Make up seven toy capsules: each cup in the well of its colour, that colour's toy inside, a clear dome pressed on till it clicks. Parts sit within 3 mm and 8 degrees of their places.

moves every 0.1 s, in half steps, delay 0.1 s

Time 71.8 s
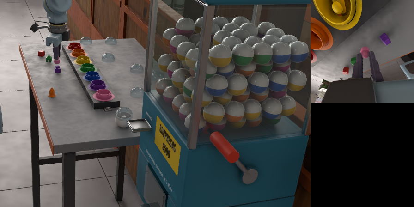C526 R425663679500600500491500400014e392545641

R564472412
R569490407
R572496402
R572500400
R572500402
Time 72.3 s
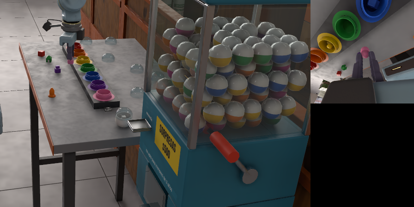C526 R441657657500600500491500400014e401541629

R571500404
R572500402
R572502402
R569502407
R563504414
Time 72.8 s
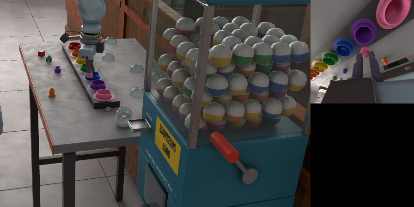C526 R461657630500600500491500400014e413541616

R551506427
R535506453
R519506475
hold
hold
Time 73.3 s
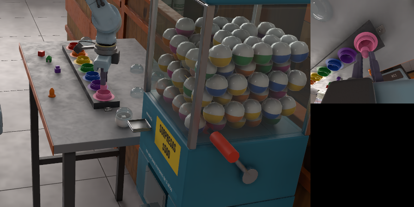C526 R473659614500600500491500400014e422544607

R500500500
hold
hold
R500510498498500500500
R500520498496500501500
R500526498494500501500
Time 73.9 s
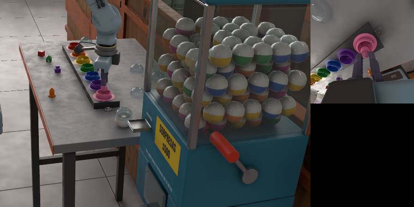C526 R473660613500600499491499400014e423545608

R500524500494500501500
R500522500494500501500
R500520500496500499500
R500514500
R500508500498500500500
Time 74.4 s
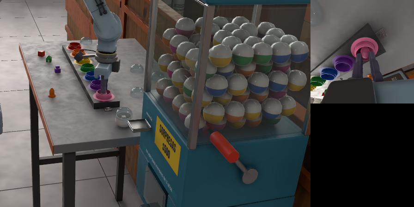C526 R473667613500600494491494401014e426549612

R500504500
R500502500500500500504
hold
hold
hold
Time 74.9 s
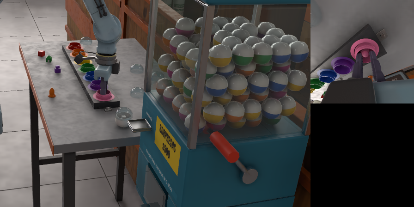C526 R473667613500600494491494401017e427549612

hold
hold
R500500500500500500497
hold
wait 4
R498488500
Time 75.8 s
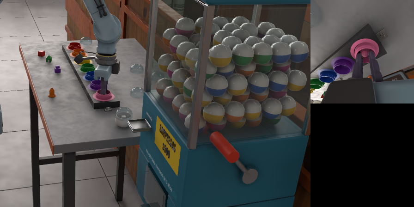C526 R473667613500600494491494401014e427549612

R494476501
R476468503502500500500
R456468506504500499511
R427480512506500499500
R399494516506500501500
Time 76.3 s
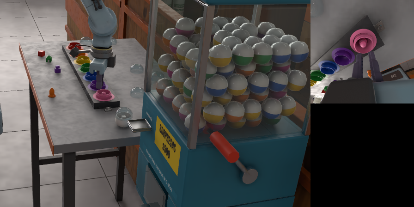C526 R466661614500600496491496400019e418542610

R385502517
R385506517504498499500
R393512516
R410512512502500502500
R444510508
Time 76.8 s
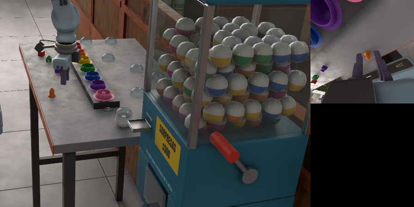C526 R437662618501600500492500400025e406536610

R470506505
hold
R498500500
hold
hold
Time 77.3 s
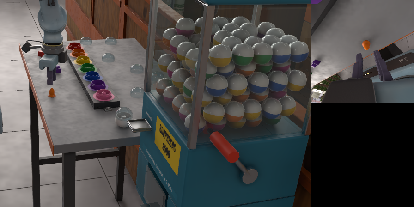C526 R431663619500600500492500400025e405535611

R500514502
R500526502
R502530502
R500526500
R499520496
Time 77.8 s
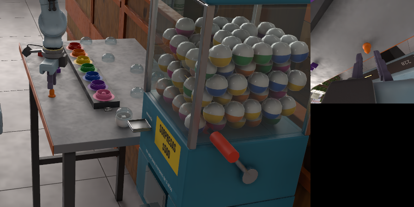C526 R431669619500600500492500400025e412539613

R498514492
hold
hold
R500500498
R500500498500500500488
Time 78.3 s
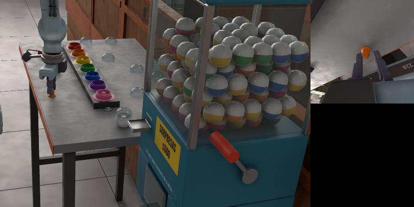C526 R431671618500600500492500400025e414540612

hold
hold
hold
hold
R500500500500500500497
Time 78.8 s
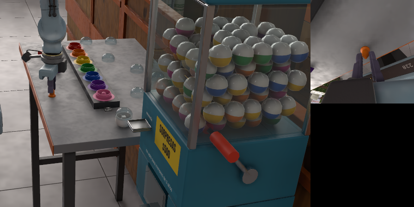C526 R431671618500600500492500400015e414540612

hold
hold
R501490504
R503474512
R505452534
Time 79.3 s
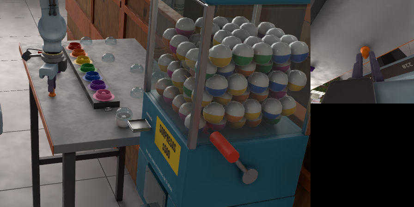C526 R431669619500600500492500400015e413540612

R507438560
R509450588
R513474606
R516492617
R514498620
